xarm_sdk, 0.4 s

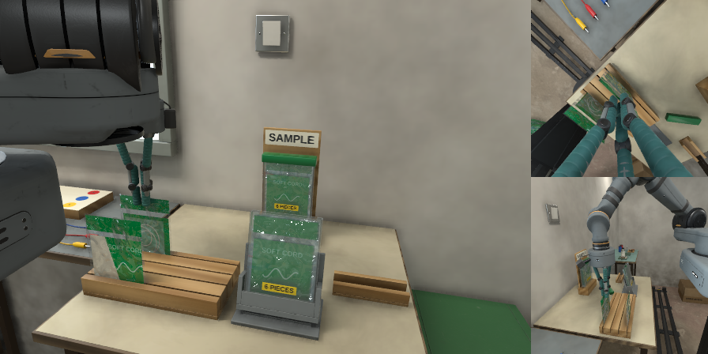R 462 32 958, -4 0 -100, 100 -2 -4, 7. Camera -135 -344 1233, 93 19 -32, 21 -98 2
arm.set_servo_cartesian([462.0, 31.7, 958.2, -177.9, 0.0, 88.7])
arm.set_gripper_position(48)

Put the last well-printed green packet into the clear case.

arm.set_servo_cartesian([462.1, 31.7, 977.2, -177.9, -0.1, 88.8])
arm.set_gripper_position(0)
